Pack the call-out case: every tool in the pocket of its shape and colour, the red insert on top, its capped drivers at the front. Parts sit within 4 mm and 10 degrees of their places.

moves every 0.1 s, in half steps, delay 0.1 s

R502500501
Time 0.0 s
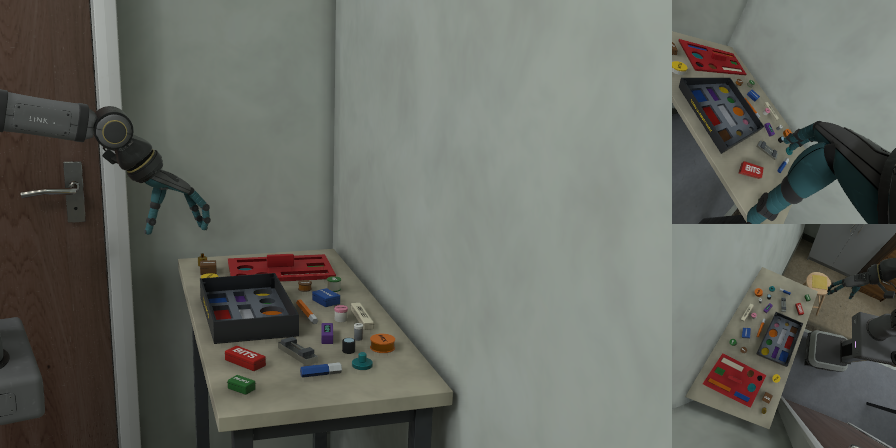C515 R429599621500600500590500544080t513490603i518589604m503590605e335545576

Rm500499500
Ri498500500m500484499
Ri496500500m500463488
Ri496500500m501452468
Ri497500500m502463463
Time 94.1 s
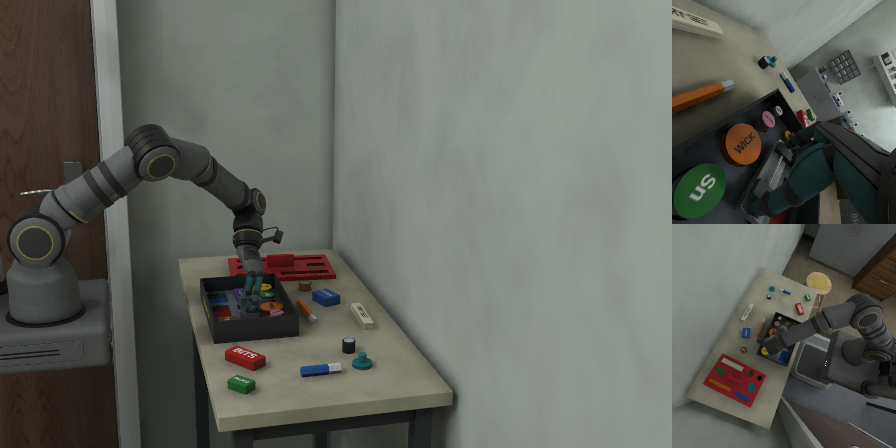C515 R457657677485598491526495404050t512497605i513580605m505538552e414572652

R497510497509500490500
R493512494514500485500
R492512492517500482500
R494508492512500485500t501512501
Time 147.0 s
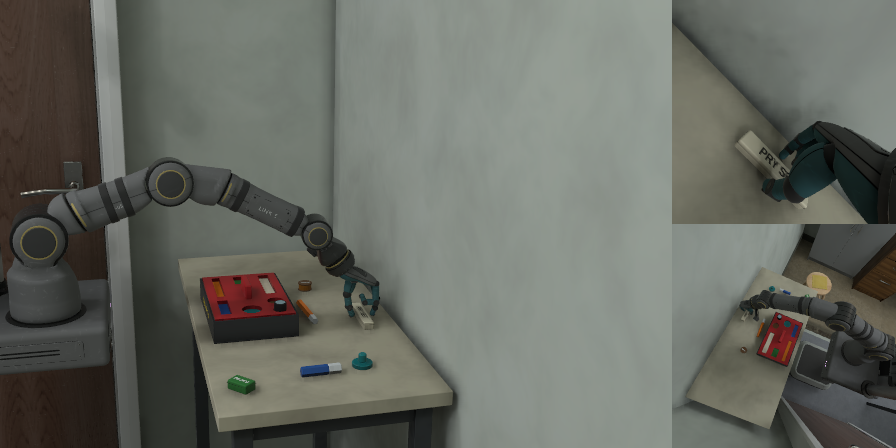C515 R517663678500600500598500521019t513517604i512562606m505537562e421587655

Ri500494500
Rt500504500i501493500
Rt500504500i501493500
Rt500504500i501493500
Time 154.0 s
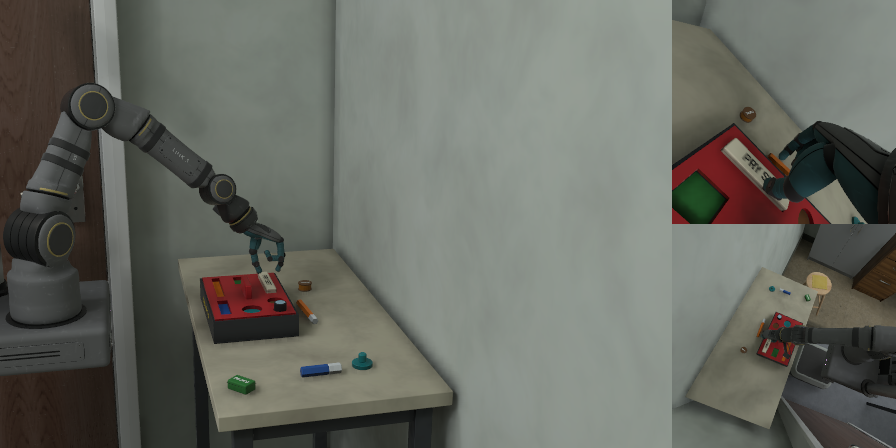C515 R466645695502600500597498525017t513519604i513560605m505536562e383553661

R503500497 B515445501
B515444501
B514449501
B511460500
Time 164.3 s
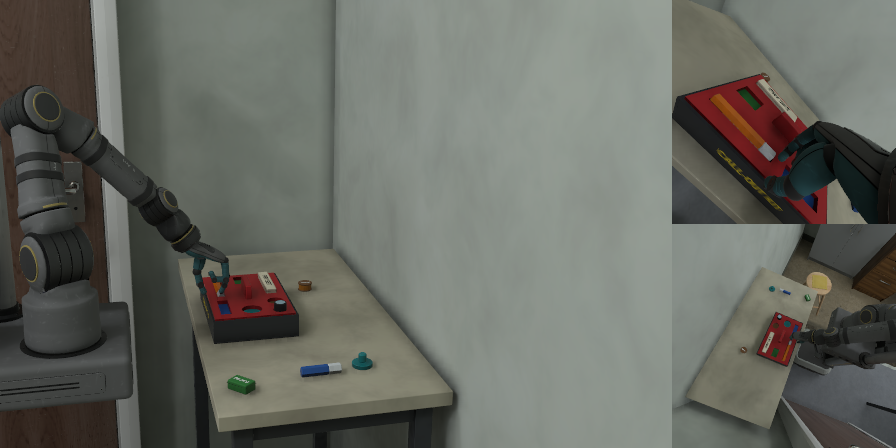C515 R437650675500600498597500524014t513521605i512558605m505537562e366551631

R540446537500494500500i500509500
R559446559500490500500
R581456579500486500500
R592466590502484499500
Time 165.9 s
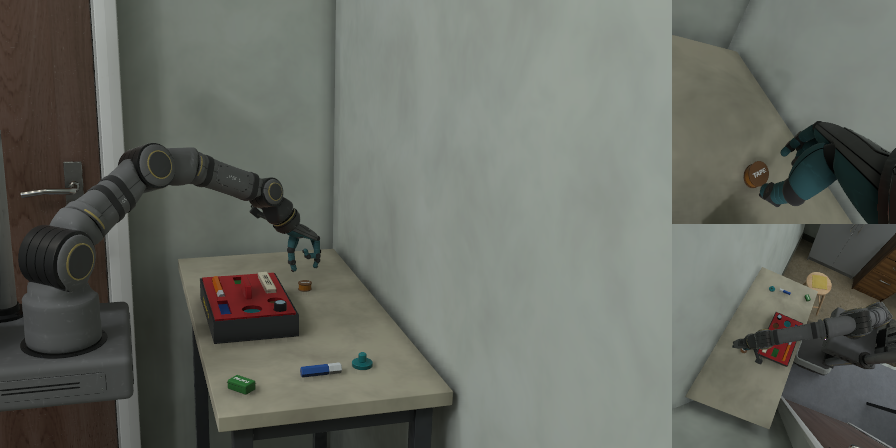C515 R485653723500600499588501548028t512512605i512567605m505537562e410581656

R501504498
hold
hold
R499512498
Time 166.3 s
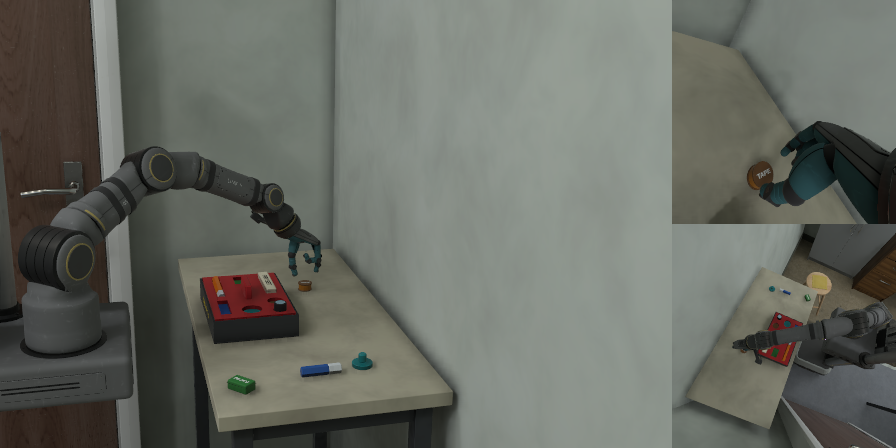C515 R485655724500600500587500549028t512512605i512567605m505537562e410582656

R499524498
R499534498
R500534500
R500528500
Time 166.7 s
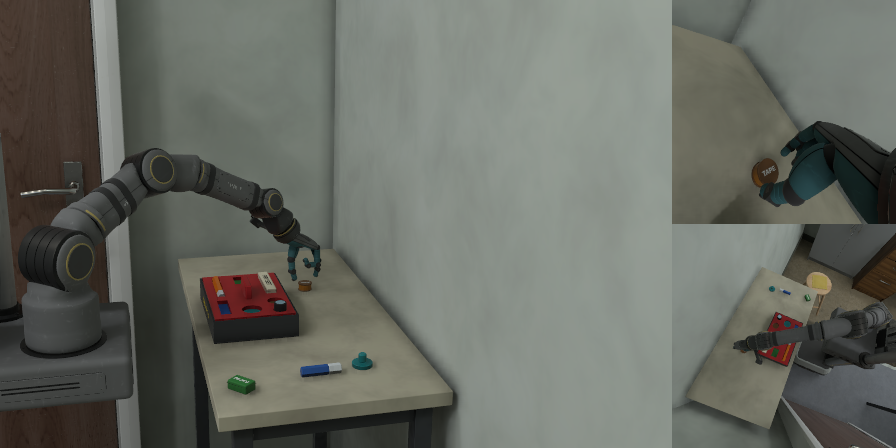C515 R485659723500600500587500549028t512512605i512567605m505537562e411584657

R501520498
R501510498
hold
hold
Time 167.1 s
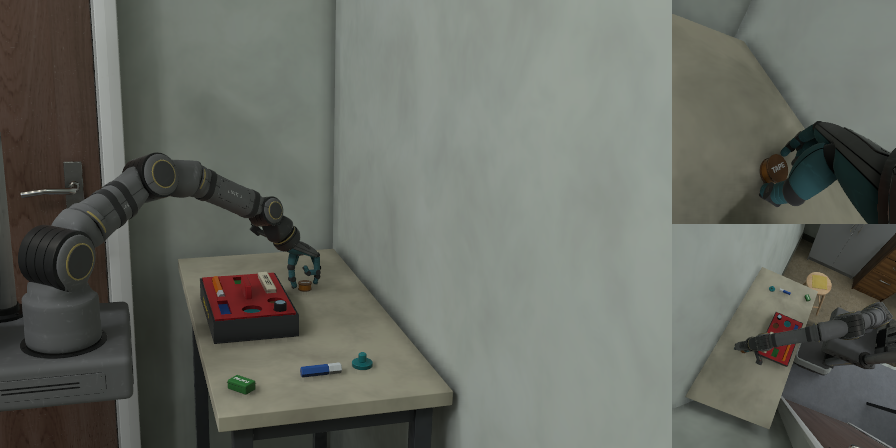C515 R485663724500600500587500549028t512512605i512567605m505537562e411586658

hold
Rt500504500i500497500
Rt500506500i500495500
hold
Rt500505500i500495500
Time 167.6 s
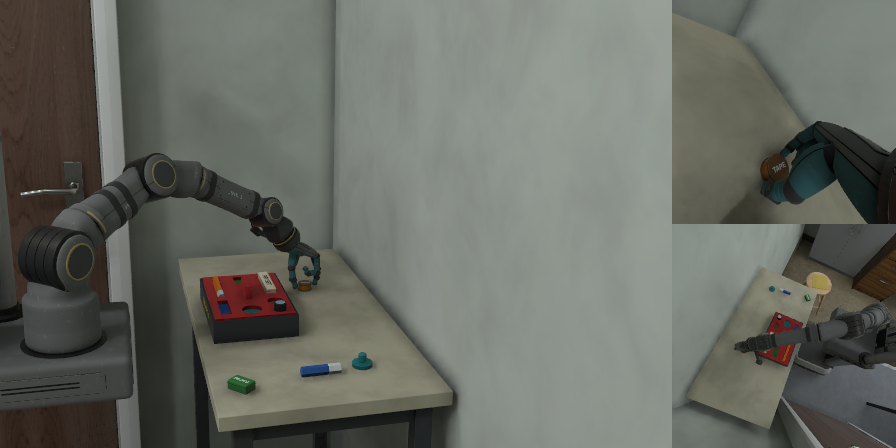C515 R485663724500600500587500549022t513516605i513564605m505537562e411586658

Rt500504500i500495500
Rt500504500
Rt500504500i500495500
Rt500502500i500498500
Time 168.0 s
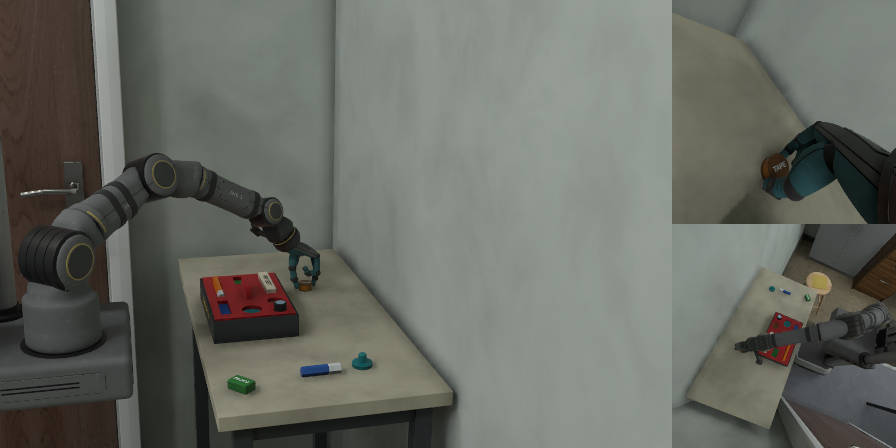C515 R485663724500600500587500549017t513519605i513561605m505537562e411586658

Rt501505499i501494499m500500499
Rt501510498i501490498m501500497
R501496498t501510497
R500478494t500511497i501489497m500500497
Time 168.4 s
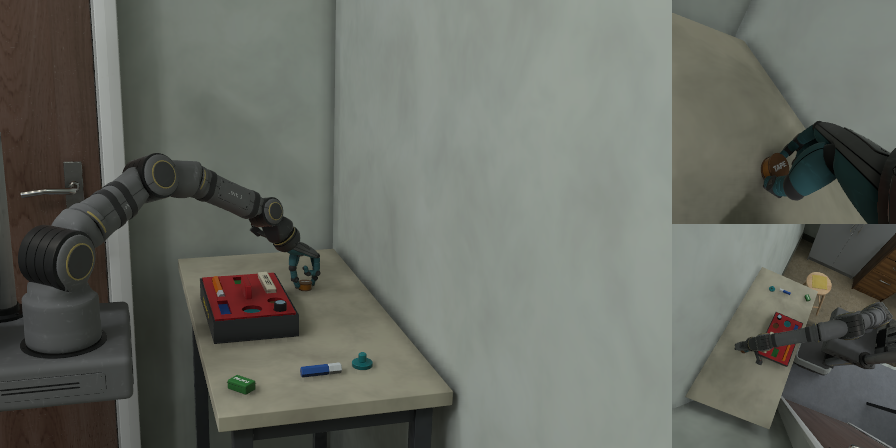C515 R485663724500600500587500549015t513521605i513559605m505537561e411586658

R498456485500498500500i501489497m500500497
R491434464501494498500
R485422440503490497500m500500497
R477424413503488495500
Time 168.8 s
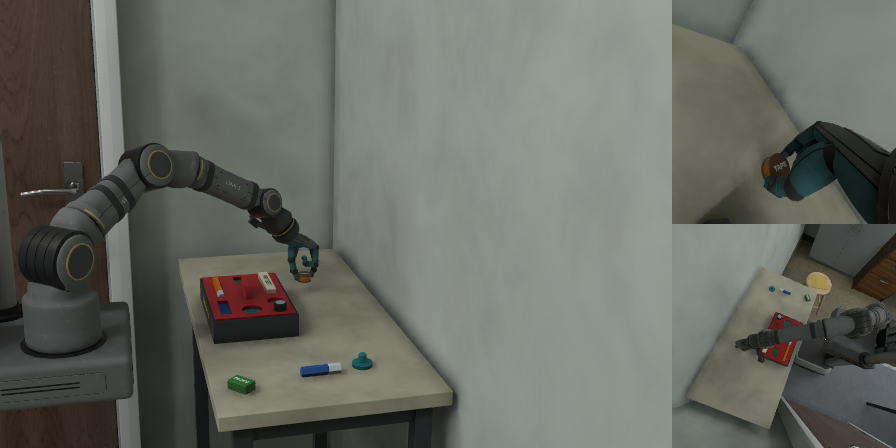C515 R484655720501600500586499550014t513521604i512558605m505537557e410581656

R471434391504486493500
R467450375504482493500t501511498m500500498
R466464371504482493500
R468478378503482495500
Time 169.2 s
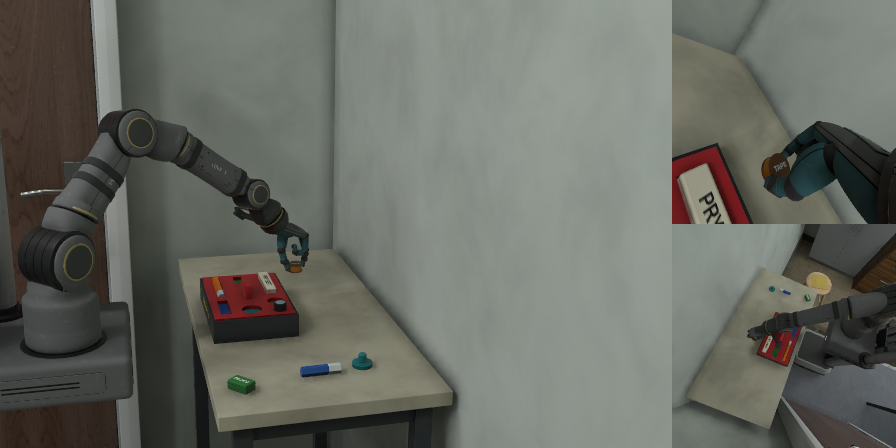C515 R479645702505600504581493558014t513521604i512558605m505537555e405561642

R469490389503484495500m500501498
R473500398503484497500
R477510407503486497500
R481518416503488497500
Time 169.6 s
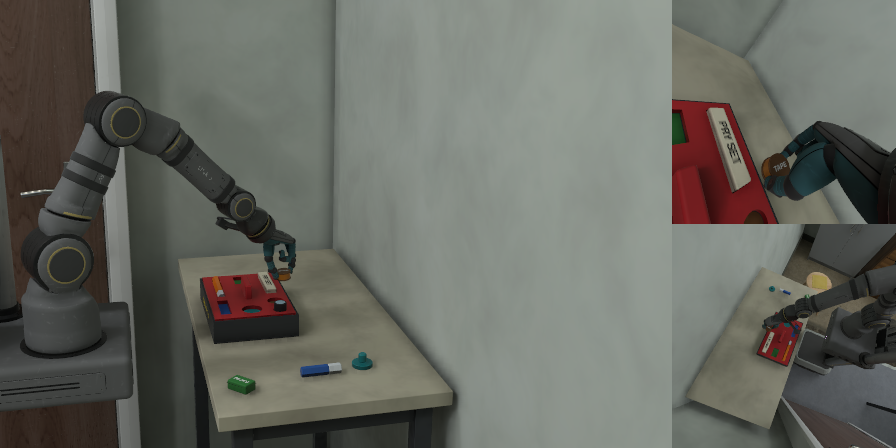C515 R473643682508599507575489565014t513521604i512558605m505538553e405551622

R485524438503492497500
R489526462502494499500
R496520484
R500512494
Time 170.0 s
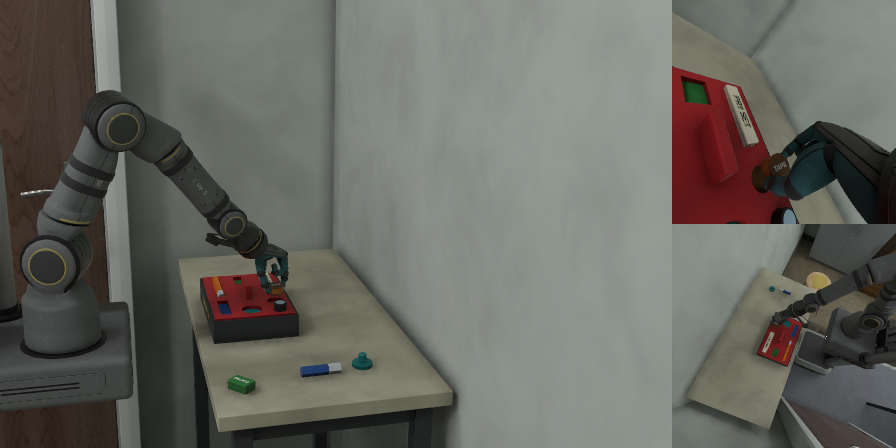C515 R471647672510599509571486569014t513521604i512558605m505538552e408550610

hold
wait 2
R501506498
R499512498499500498500
R499514498
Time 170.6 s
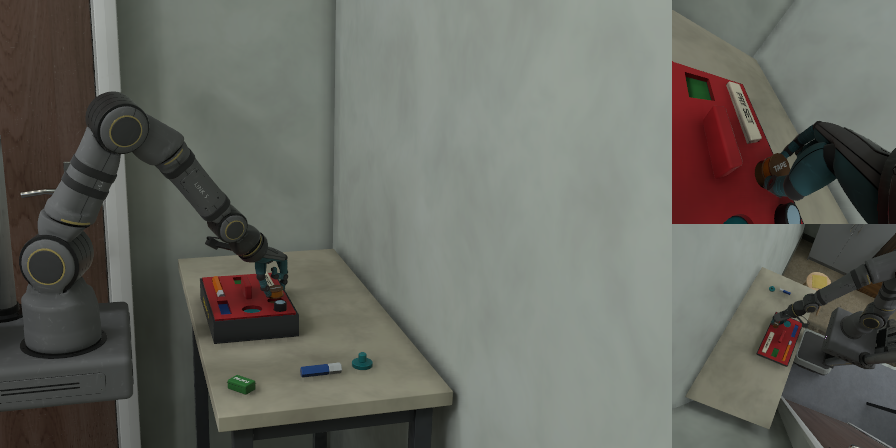C515 R471648672510599509571487569014t513521604i512558605m505538552e409551609

R498510499
R499506498
R499506498
R499506498497500505500
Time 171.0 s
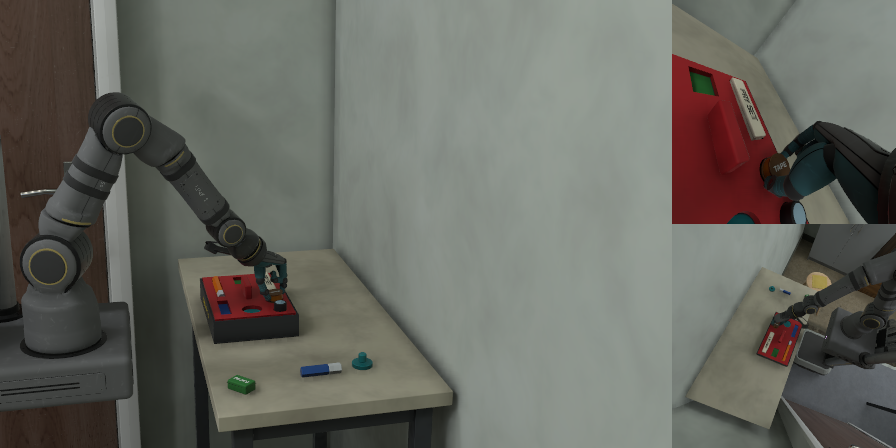C515 R470650672511599508571486569014t513521604i512558605m505538552e410551610

R502506501494500509500
R504504501491500510500
R504502501489500510500
R504502501489500510500
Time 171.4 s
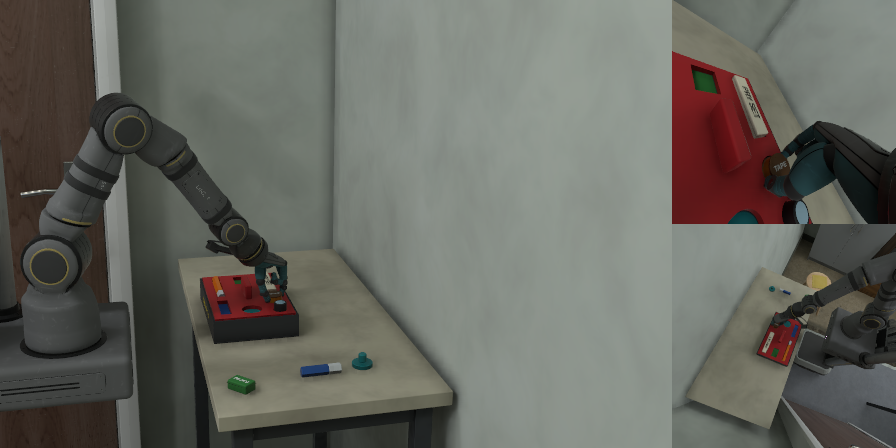C515 R470651672507600505571491570014t513521604i512559605m505538552e410551611

R503500503489500510500
hold
hold
hold
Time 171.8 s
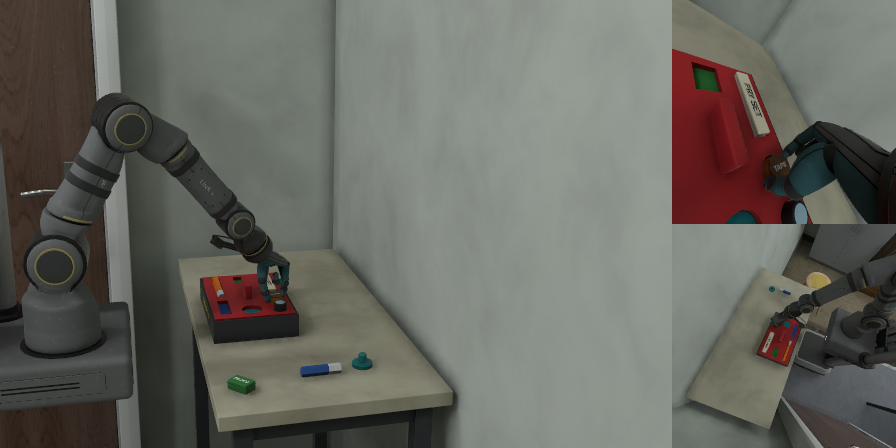C515 R470652672502600499571499570014t513521604i512559605m505538552e409552615

hold
hold
R502500499t500505499i501494499
Rt500499500i500499500
Ri500501500
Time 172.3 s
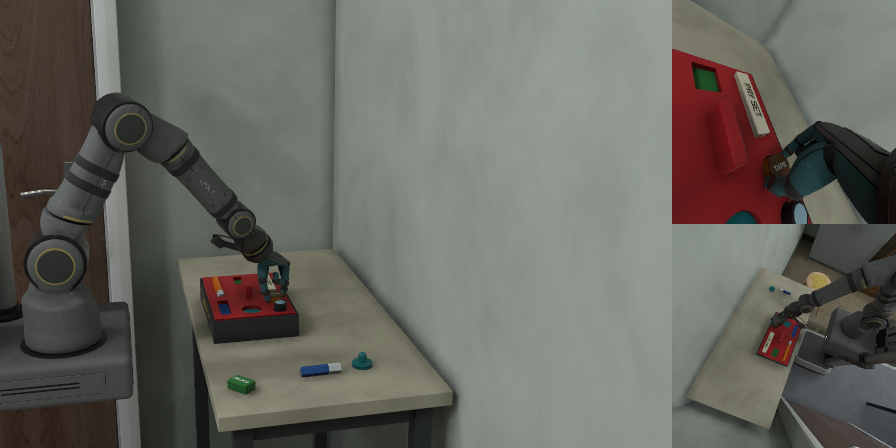C515 R470652672501600499571500570015t513521605i512559605m505538552e409551615

R500498500t500499500i500502500
R500496500t500499500i500502500
R501494496502502501500t500497500i500503500
R509488480503506503500t500490500i500509500m500499504
R519482458507510506500t500486500i500514500m500498506
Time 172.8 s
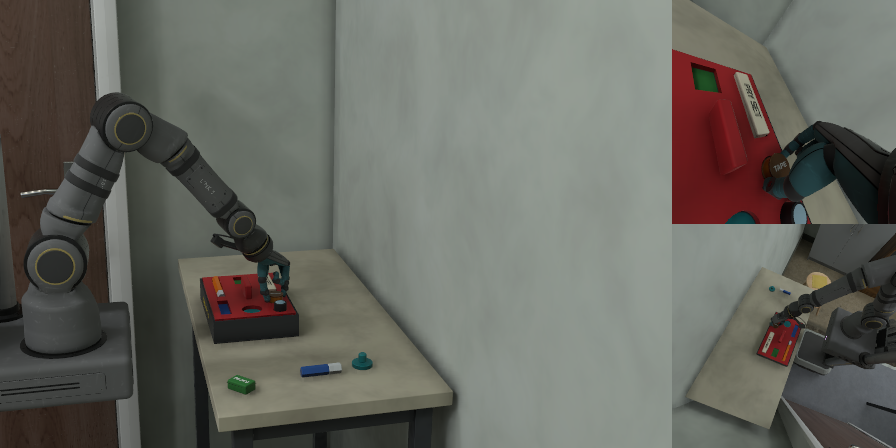C515 R470651672501600499572500570019t513519605i512562605m505538552e409551615

R532482426510516511500t500482500i500517500m500499507
R542486402515522514500i500511500m500500505
R550490379519526515500m500500504
R555494368521530516500
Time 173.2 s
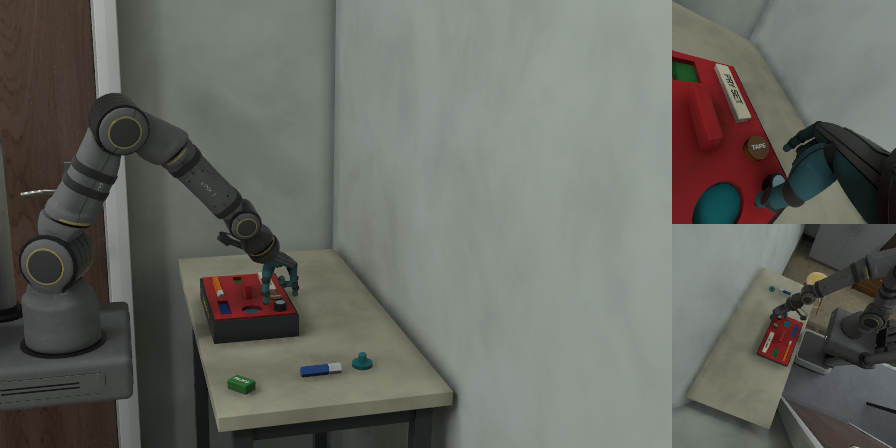C515 R475648662496600505578500563043t513502605i512579605m505536559e410551605

R559498360523532514500m500500502e510524399
R559504360523532514500
R559510360526532513500
R556516364524530512500
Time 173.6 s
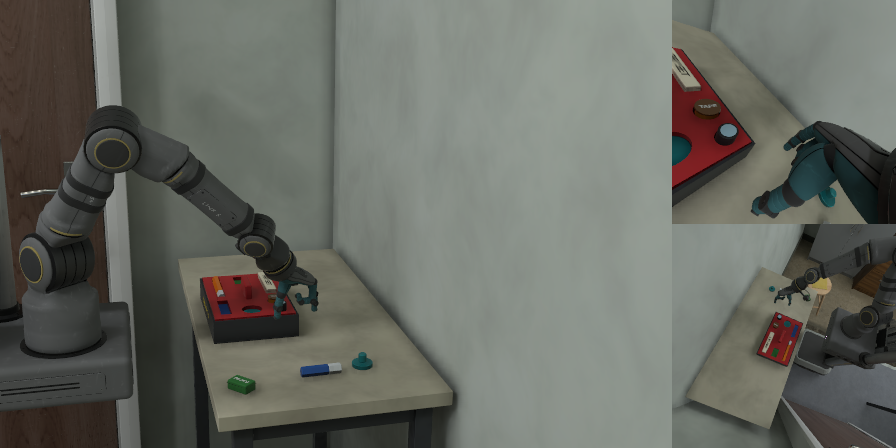C515 R484648639490598519588500548047t513498605i512579605m505536562e412555587

R551522375522528510500
R542528393519524507500
R530532425513518505500
R519530451510512503500
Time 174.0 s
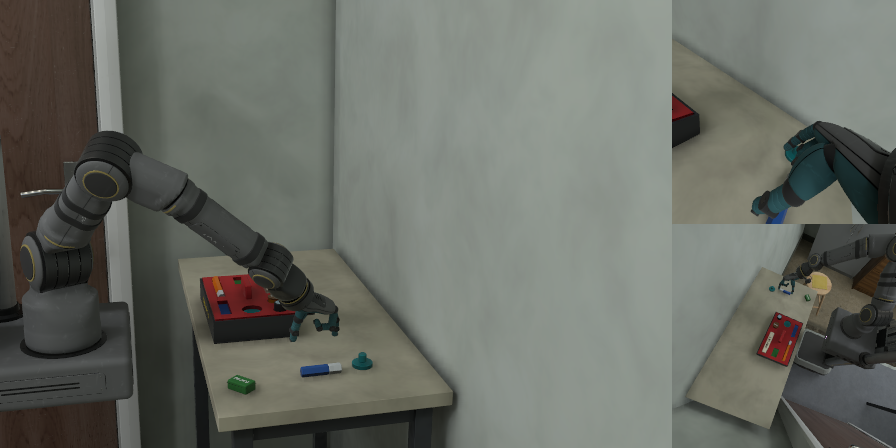C515 R493651617488593535595500532047t513498605i512579605m505537562e414563573

R510522478
R504510491
hold
hold
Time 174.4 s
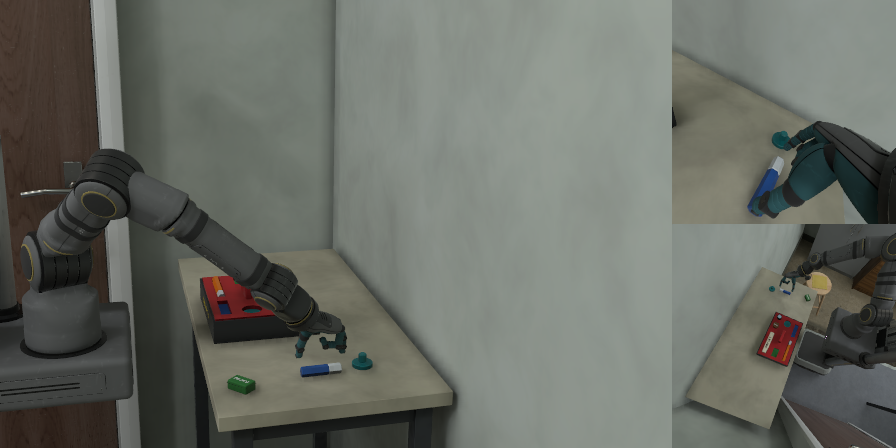C515 R496655611489591540596500527047t513498605i512579605m505537562e415568568

hold
Rt500494500i501506500
Rt500494499i501507499
Rt500495499
hold
R500506500
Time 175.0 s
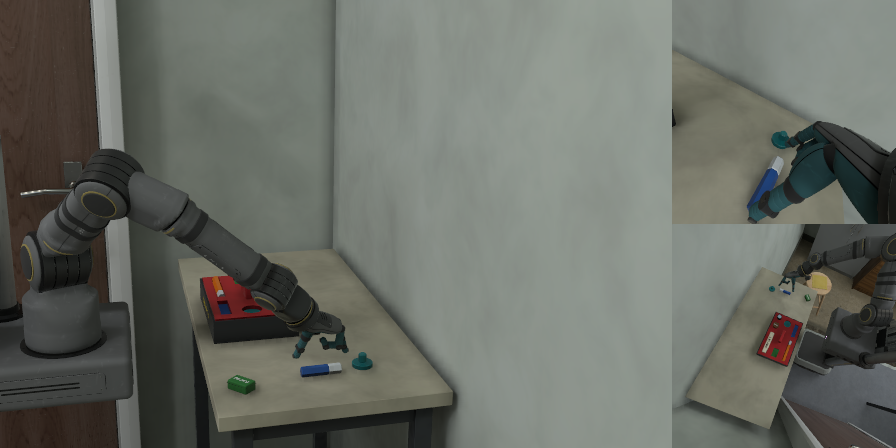C515 R496655611489591539596500527055t513493604i513585605m505537562e415568568

R500518500
R502528501
R502534501
R502532501
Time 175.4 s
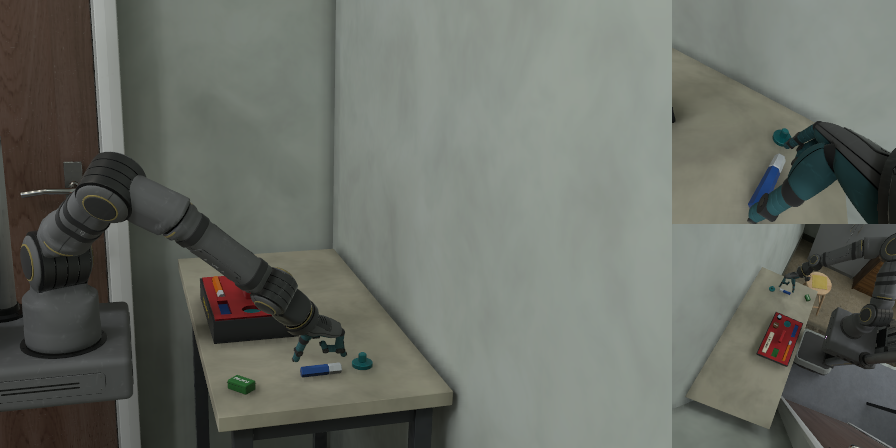C515 R496658611489591539596500527055t513492604i513583606m505537562e416569567

R500526500
R500518500
hold
hold
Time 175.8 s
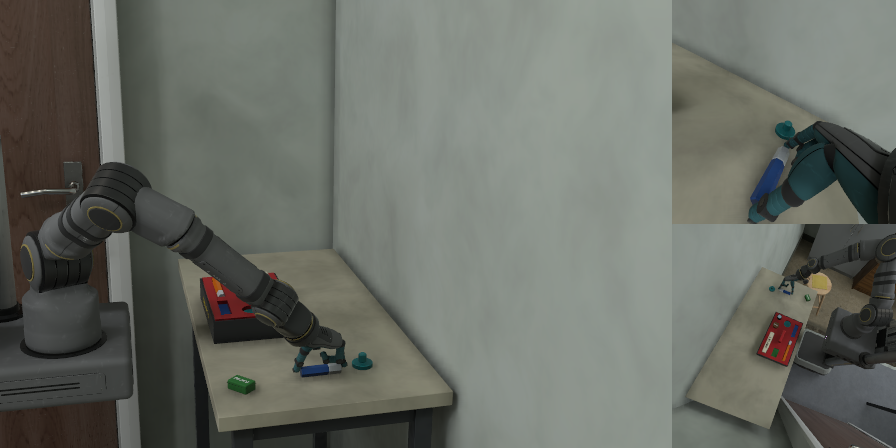C515 R496663611489591539596500527055t513492604i513583606m505537562e418572566

hold
Rt500505501i499500500
Rt500508501i499498500
hold
Rt500502500i500499500
